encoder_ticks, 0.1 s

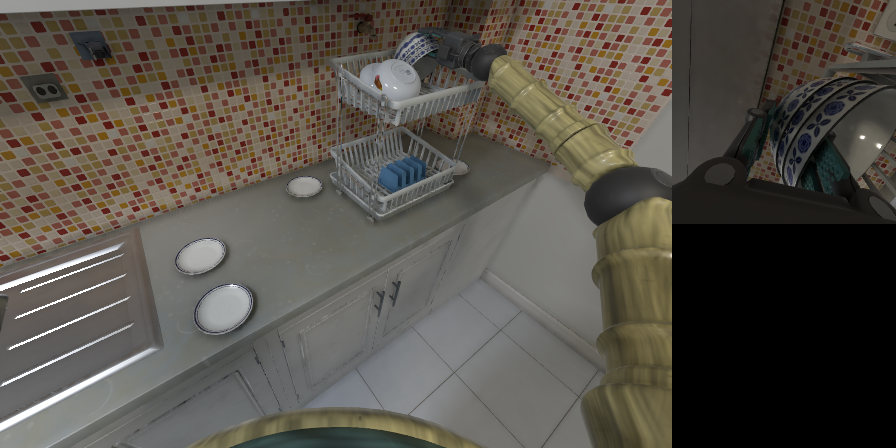R joints 91 38 106 54 -32 -19 -155, 1155 -299 1347, 83 54 11, 10 5 -99, 32. Torso joints 639. Base. Camera 134 -2 1495, 74 -1 -67, -2 -100 0
3089,2475,3256,2659,1686,1827,286,32,639,0,0,2048

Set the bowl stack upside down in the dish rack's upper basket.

3100,2482,3224,2663,1681,1822,315,1,639,0,0,2048
